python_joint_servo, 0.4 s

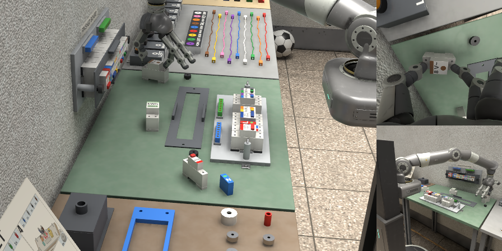R joints 33 72 -5 37 -20 85 136, 686 -440 75, 0 0 -100, -95 30 0, 57, tips 0 -42 176, 30 125 157, 0 39 178, -30 124 157. Torso joints 822. Camera 417 1530 837, 7 -89 -45, -100 -9 4
arm.servo_j([0.584, 1.253, -0.087, 0.648, -0.342, 1.475, 2.380])
arm.gripper.move(0.057)
arm.move_thumb(0.000, -0.042, 0.176)
arm.move_index(0.030, 0.125, 0.157)
arm.move_middle(0.000, 0.039, 0.178)
arm.move_ring(-0.030, 0.124, 0.157)
torso.move(0.822)

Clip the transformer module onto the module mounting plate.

arm.servo_j([0.584, 1.258, -0.087, 0.649, -0.338, 1.465, 2.384])
arm.gripper.move(0.030)
arm.move_thumb(0.000, -0.032, 0.175)
arm.move_index(0.030, 0.124, 0.158)
arm.move_middle(0.000, 0.026, 0.176)
arm.move_ring(-0.030, 0.124, 0.158)
